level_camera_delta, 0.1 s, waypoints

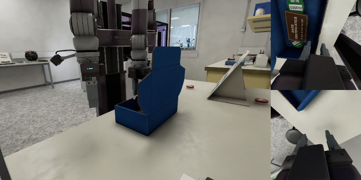R -143 156 429, 0 100 0, 37 0 -93, 64. L 16 197 618, 0 100 1, -77 0 63, 36. Base. Camera 283, 0 28 96, 100 2 0

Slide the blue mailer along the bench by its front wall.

R501500500499500500500 L498520502500499500497 B501500500
